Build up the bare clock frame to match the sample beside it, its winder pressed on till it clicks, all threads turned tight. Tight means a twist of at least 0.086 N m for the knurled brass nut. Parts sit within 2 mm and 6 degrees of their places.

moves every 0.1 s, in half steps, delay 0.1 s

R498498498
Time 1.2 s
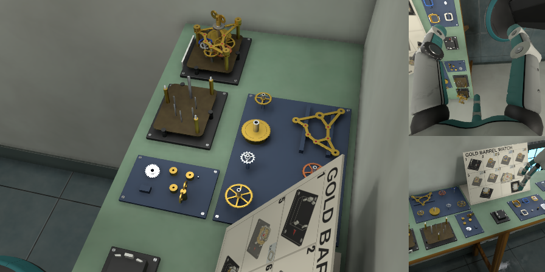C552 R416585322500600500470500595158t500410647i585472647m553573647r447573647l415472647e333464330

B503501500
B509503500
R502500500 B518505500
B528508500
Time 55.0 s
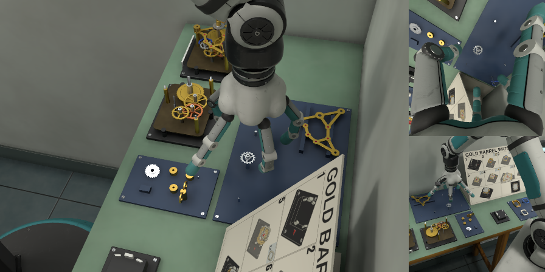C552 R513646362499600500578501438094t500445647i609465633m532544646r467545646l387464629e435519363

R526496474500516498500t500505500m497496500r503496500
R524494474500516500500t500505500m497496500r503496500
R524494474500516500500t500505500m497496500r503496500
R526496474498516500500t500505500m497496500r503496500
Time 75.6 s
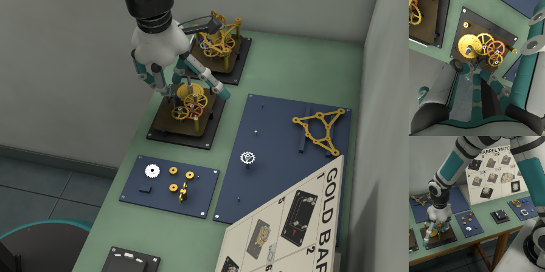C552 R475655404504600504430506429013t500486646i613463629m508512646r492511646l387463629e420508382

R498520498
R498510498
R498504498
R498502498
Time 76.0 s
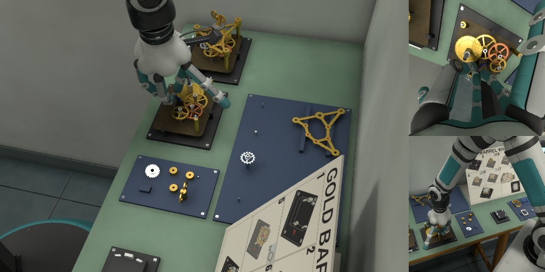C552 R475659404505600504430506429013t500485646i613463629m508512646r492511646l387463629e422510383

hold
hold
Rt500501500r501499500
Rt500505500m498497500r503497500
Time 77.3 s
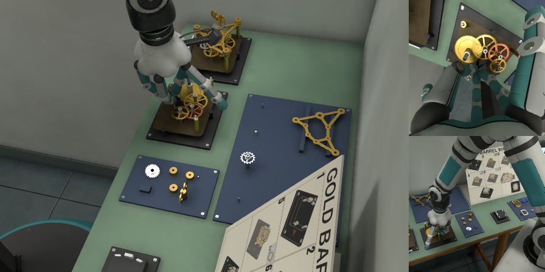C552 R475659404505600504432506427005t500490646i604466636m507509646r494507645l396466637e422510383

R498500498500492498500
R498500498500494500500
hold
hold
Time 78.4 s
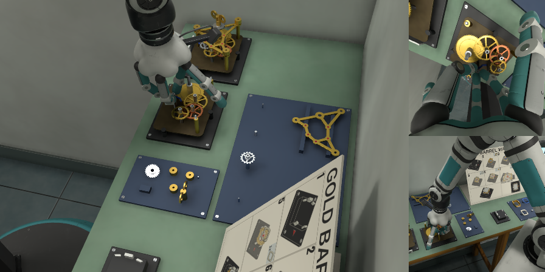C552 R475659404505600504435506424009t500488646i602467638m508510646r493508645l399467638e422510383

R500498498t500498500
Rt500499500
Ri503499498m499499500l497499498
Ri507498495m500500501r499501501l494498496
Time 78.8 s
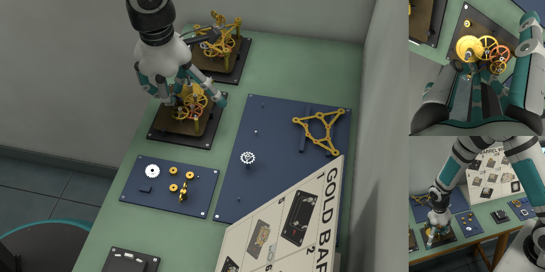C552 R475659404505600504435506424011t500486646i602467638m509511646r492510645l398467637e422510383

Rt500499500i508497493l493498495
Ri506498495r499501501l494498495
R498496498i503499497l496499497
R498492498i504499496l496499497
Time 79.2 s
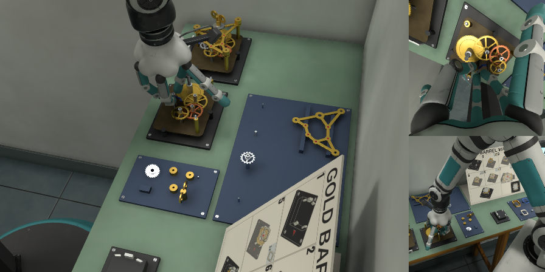C552 R475659404505600504435506424013t500485646i609465633m509512647r492511646l391464632e422510383

R498484498r500501501
R498476496i504499496l498499498
R498468496i504499496
R498464498
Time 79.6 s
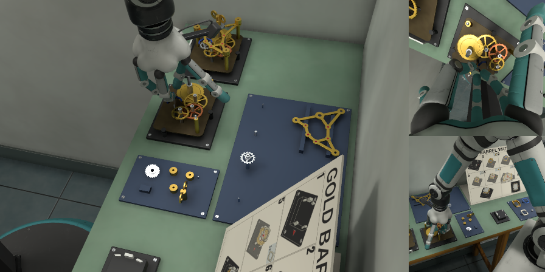C552 R475654404505600504435506424014t500485646i609465633m509512647r491512647l388463630e419507382

R498468498
R500478498
R500488498
hold
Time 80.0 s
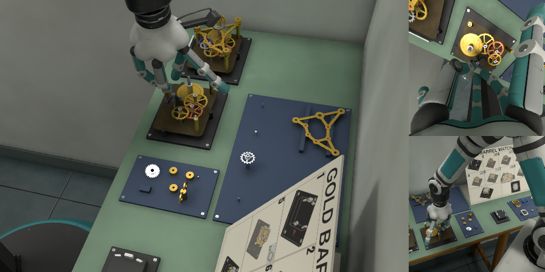C552 R475649404505600504435506424014t500485646i609465633m509512647r491512647l388463629e415505380

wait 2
Rt500496502m502503501r498503501
Rt500478507m512518506r487518506
Rt500454507m527538507r473537507
Rt500440500m537552500r463551500
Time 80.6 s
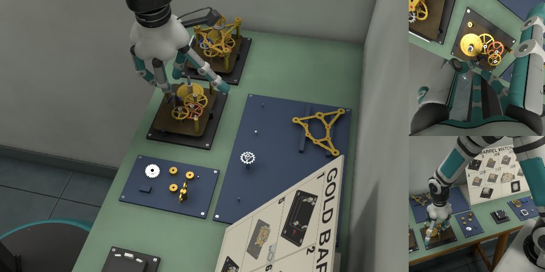C552 R475649404505600504435506424039t500471652i609465633m516522651r484522651l388463629e415505380

Rt500450494m530541496r471540496
Rt500468492m520527492r480527492
hold
hold
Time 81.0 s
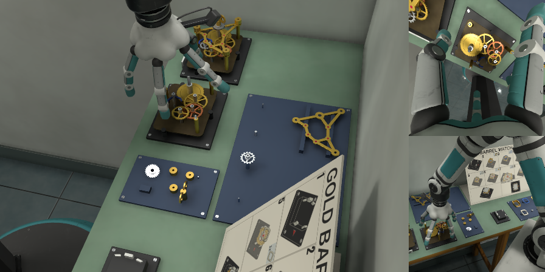C552 R475649404505600504435506424157t500411647i609465633m550569649r450568649l388463629e415505380

Rr498503499
Rt500504501i504498496m499500500r500500499
R500496496t500506501m497497500r502497500
R502494494t500508502i503499497m497495502r503496502l501501501
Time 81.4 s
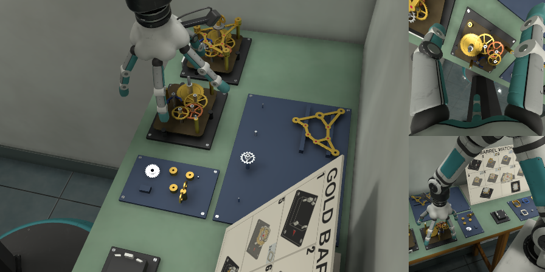C552 R475649404505600504435506424158t500411647i609465633m552572647r448572647l388463629e415505380

R507492490t500500499i504499497m501500500r501500500l499500500
R509492487500502500500t500501499m499499499r502498499
R513494483t500502499m498498499
R515498481t500504500m498497499r502497499
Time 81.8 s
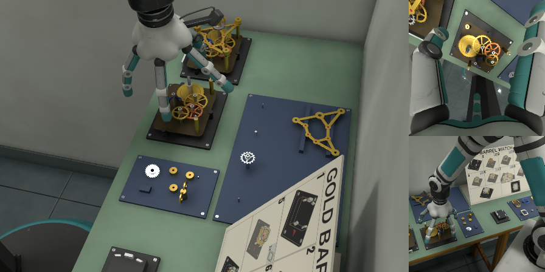C552 R477648402505600504435506424154t500415647i612464630m550569647r451568647l387463629e416505379

R515500479498502502500t500504500m498496500r503496500
R515498479t500504500m497496500r503495500
R515498481500502500500m497496500r503495500
R515498481t500503500m497496500r503496500
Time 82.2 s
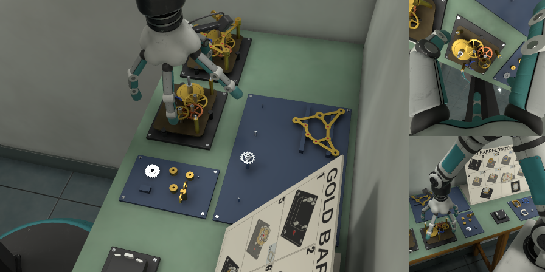C552 R481648398504600503434505425142t500421647i613463629m547564647r454563647l387463629e418506378

R515498481500502500500t500506500m497496500r503496500
R515498481t500503500m497496500r503496500
R517498481t500505500m497496500r503495500
R517498479500502500500t500503500m497496500r503495500
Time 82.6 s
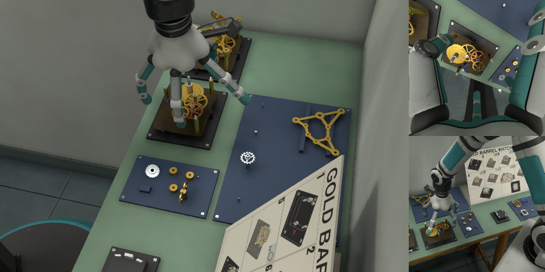C552 R485648394504600503433505426131t500425647i613463629m543559647r458558646l387463629e420507376

R515498479t500506500m497496500r503495500
R515498481498502502500t500507500m497496500r503496500
R515498481t500508500m497496500r503496500
R515500481500502500500t500502500m497496500r503496500
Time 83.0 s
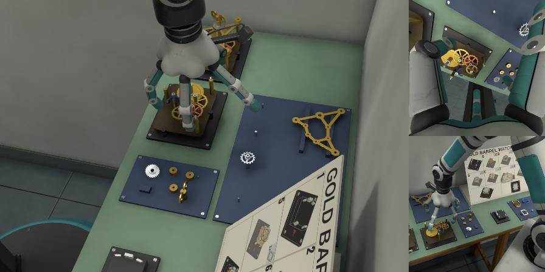C552 R489648390503600502432503427117t500433647i613463629m540554647r461553646l387463629e422508375

R515498481500502500500t500503500m497496500r503496500
R515498481m497496500r503496500
R515498481t500505500m497496500r503496500
R517500481500502500500m497496500r503496500
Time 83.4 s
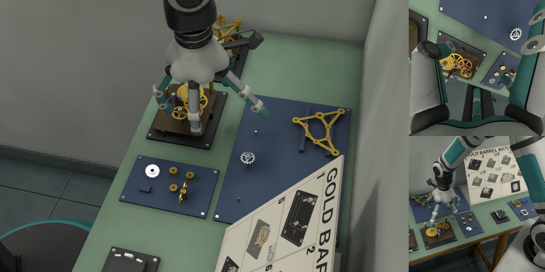C552 R492648386502600502431503427107t500437647i613463629m536550647r465548646l387463629e424510373

R515500481t500506500m497496500r503496500
R515502479500502500500t500504500m497496500r503496500
R515500481498502500500t500504500m497496500r503496500
R515502481t500505500m497496500r503496500
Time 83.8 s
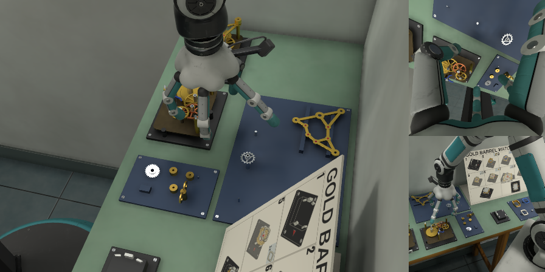C552 R497649382502600502430503428094t500443647i613463629m533545647r468543646l387463629e426511372

R515502481500502500500t500505500m497496500r503496500
R515502481t500505500m497496500r503496500
R515502481500502500500t500505500m497496500r503496500
R517502481t500505500m497496500r503496500
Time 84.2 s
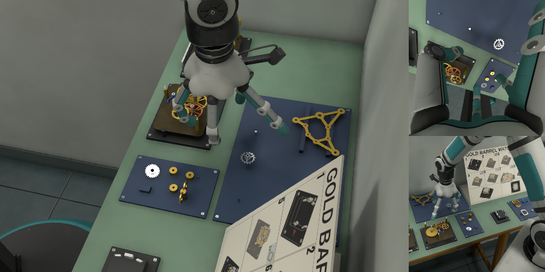C552 R500649379502600502429502429084t500449647i613463629m530541647r471539646l387463629e429513370

R515502481498502502500t500505500m497496500r503496499
R515502481t500505499m497496499r503496498
R515502481t500505497m497496497r503497496
R515502481500502500500t500505496m497496496r503496494
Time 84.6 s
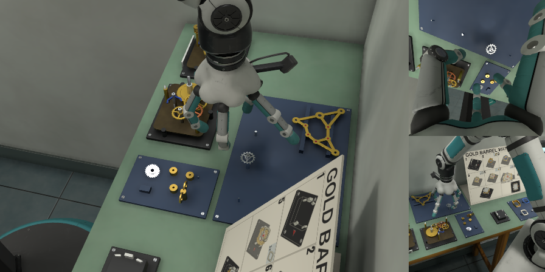C552 R504650375501600501429501430072t500455646i613463629m526536646r475534645l387463629e432516369

R515502481t500505495m497496494r503496494
R515502481500502500500t500505494m497496494r503496494
R515508481t500505494m497496494r503496494
R515512481t500505494m497496494r503497494
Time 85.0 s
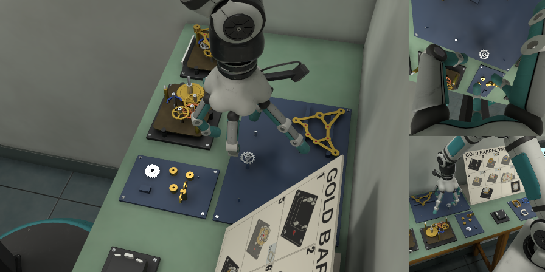C552 R508651371500600501428501431058t500462639i613463629m522530639r479529637l387463629e434518367

R515516483498502500500m497496494r502497496
R511522487t500502497
R507524490t500502498
R502526494t500503499l501500501
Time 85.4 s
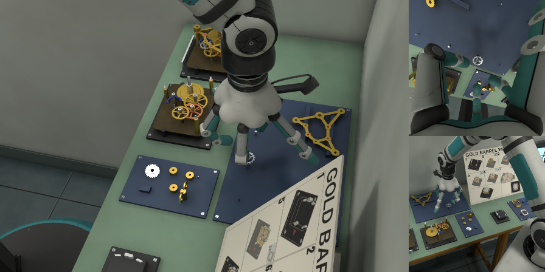C552 R511656368500600500427500432048t500467634i613463629m519525632r481526632l387463629e438522366

R500520498t500503500i497501503m497497498r503496498l503501503
R498512500t500499500i500499500m500500501r500500501l501500500
R498504500t500499500i500500499m501501501r499501501
Rt500500499i501500499m501501501r499502501l498500498
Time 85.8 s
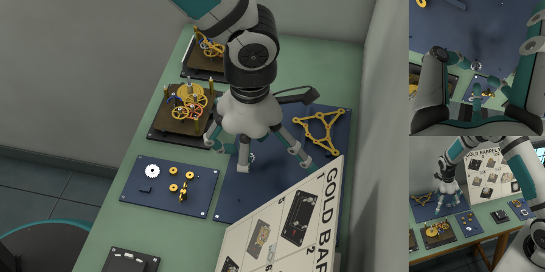C552 R511660367500600500427500432045t500468633i612463630m518524632r482524632l389464631e440524366

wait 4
R498498500
hold
hold
R498504500t500501500m499499500r501499500
R496512500i499500501m499499499r501498499l502500502
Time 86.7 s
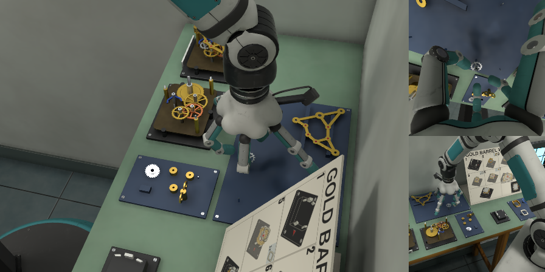C552 R511660367500600500427500432046t500469632i613463629m518525633r482525633l387464629e440524366

R496520500t500500501i500499500m499499500r501499500l500500501
R498524500t500503500i500499500m498497500r502497500
R498524500i500501500
R498518500i500501500
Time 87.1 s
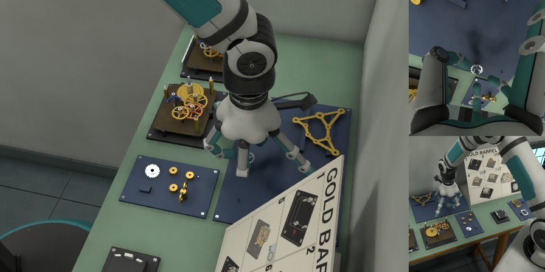C552 R511665368500600500427500432041t500471633i613463629m517523632r483523633l388464630e442527366

R498510500t500502499
R498504500t500501500
hold
Rt500501500m499499500r501499500
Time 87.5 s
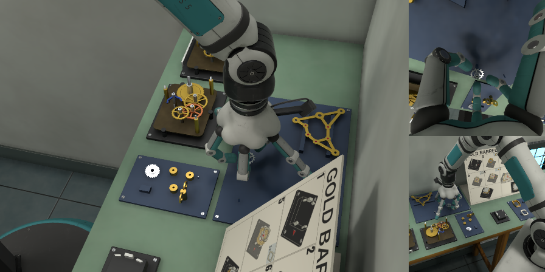C552 R511667368500600500427500432038t500473632i613464629m516522632r484522633l388464631e443528366

R498498498t500505500m497496500r503496500
Rt500508500m495493500r505493500
Rm497496500r503496500
Rt500504500m497496500r503496500
Rm499498500r501498500
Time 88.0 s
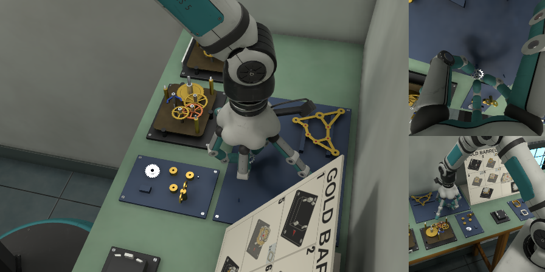C552 R511667368500600500427500432024t500481632i613464629m512516632r488517633l388464631e443528366

Rt500501499i498500502m499498499r501498499l500500499
Rt500503498i494502505m498497498r502497498l503501503
Rl505501504
Ri494502505l505501504
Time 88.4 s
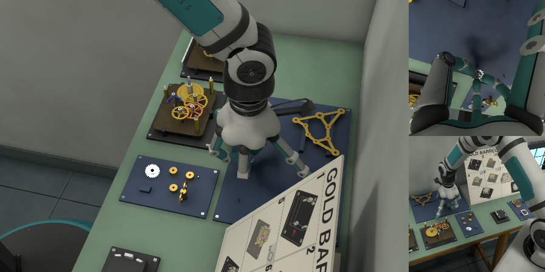C552 R511667368500600500427500432020t500482632i609465632m511515632r489515632l391465633e443528366

Ri494502505l504501503
Ri494502505l505502504
Ri494502504l505502503
Ri494502504l504501503
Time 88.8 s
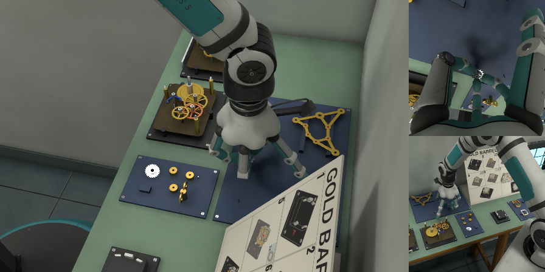C552 R511667368500600500427500432020t500482632i602467638m511514632r489515632l397467638e443528366

R498494500i495501503l503501502
R498490500i495501503l504501502
R498482500i496501502l502501501
R498476498l502501501
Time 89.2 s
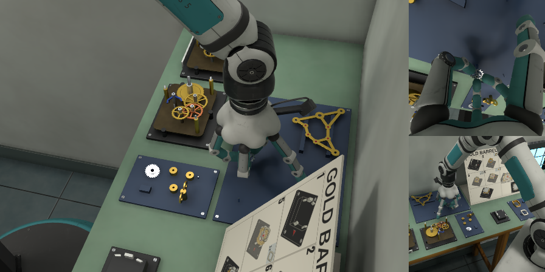C552 R511666368500600500427500432020t500482632i596469642m511514632r489515632l402468641e442527366

R498472498i498501501l503501502
R498468500
R498452500
R496434504
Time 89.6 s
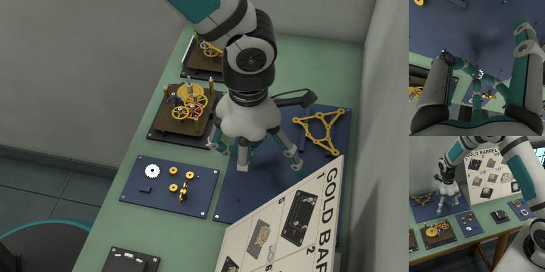C552 R511660368500600500427500432020t500482632i594469643m511514632r489515632l405469643e438523366

R481430515
R464438528
R445452544500502502500
R432464559
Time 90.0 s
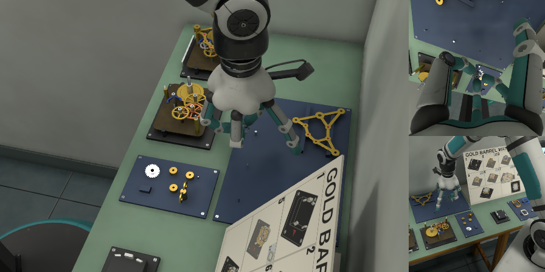C552 R506646372501600500427500432020t500482632i594470643m511514632r489515632l406469643e429513368

R423476565
R421486567502502500500
R421496567
R424506563
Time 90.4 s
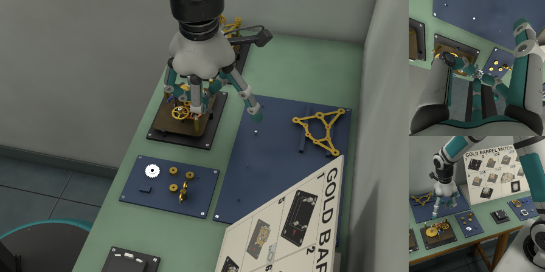C552 R489641387501600500426500433020t500482632i594470643m511514632r489515632l406469643e418505374

R436522552500502502500
R453536539
R473542520
R488540505
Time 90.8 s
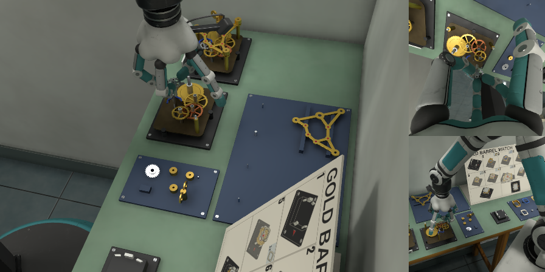C552 R477647397500600499425499434020t500482632i594470643m511514632r489515632l406469643e417506379

R496526500
R498512498
hold
hold
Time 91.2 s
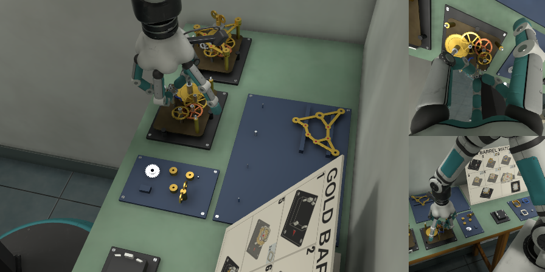C552 R476653398500600500425499434020t500482632i594470643m511514632r489515632l406469643e419507380

hold
R500500498
R500502500
R500506500
R498508498
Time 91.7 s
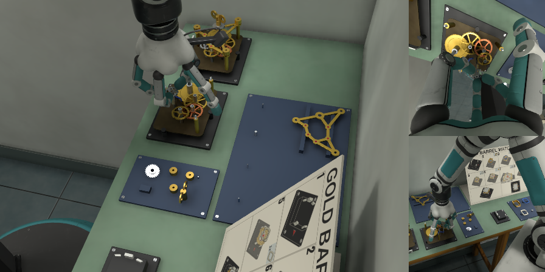C552 R476653398500600500425500434020t500482632i594470643m511514632r489515632l406469643e420508380

R498506498
R498504498
hold
hold
